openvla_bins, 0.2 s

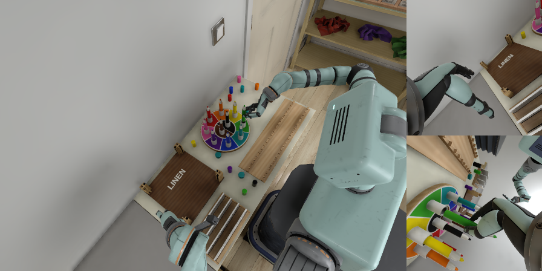R 182 -98 963, -80 19 57, -12 88 -46, 5, tips 14 26 104, 14 50 106, 6 38 53. L -77 260 646, 12 47 87, 80 48 -37, 81, tips 13 10 103, 18 -89 104, 3 -90 105. Base. Camera 1684, -12 -47 -87

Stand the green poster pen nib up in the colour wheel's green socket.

128 129 129 128 128 128 0 128 128 128 128 128 128 128 128 128 128 128 128 128 128 128 255 128 128 128 128 128 128 128 128 128 128 128 128
